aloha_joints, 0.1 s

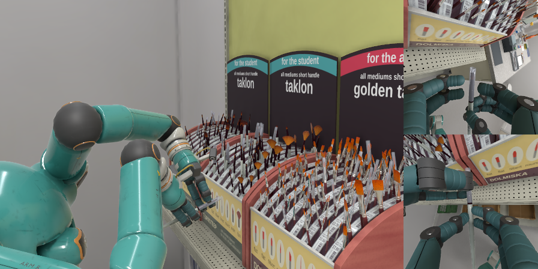R joints 91 34 -39 121 72 -80 162, 394 115 197, 25 70 -67, 54 -68 -50, 3, tips 0 -10 145, 12 9 146, -12 10 146. L joints 161 -20 129 135 -75 -101 34, 441 140 206, 52 -51 -68, 8 -76 64, 19, tips 0 19 129, 12 -17 130, -12 -17 130. Torso joints 449. Camera 564 -833 520, -14 98 -15, 99 14 -2
[2.815, -0.347, 2.259, 2.361, -1.311, -1.761, 0.600, 0.15, 0.000, 0.019, 0.129, 0.012, -0.017, 0.130, -0.012, -0.017, 0.130, 1.590, 0.593, -0.680, 2.116, 1.263, -1.393, 2.833, 0.02, 0.000, -0.010, 0.145, 0.012, 0.009, 0.146, -0.012, 0.010, 0.146, 0.449]

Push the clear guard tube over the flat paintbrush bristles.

[2.828, -0.334, 2.235, 2.367, -1.343, -1.769, 0.600, 0.15, 0.000, 0.019, 0.129, 0.012, -0.017, 0.130, -0.012, -0.017, 0.130, 1.590, 0.592, -0.680, 2.116, 1.263, -1.393, 2.834, 0.00, 0.000, 0.004, 0.137, 0.012, -0.003, 0.140, -0.012, -0.004, 0.140, 0.449]
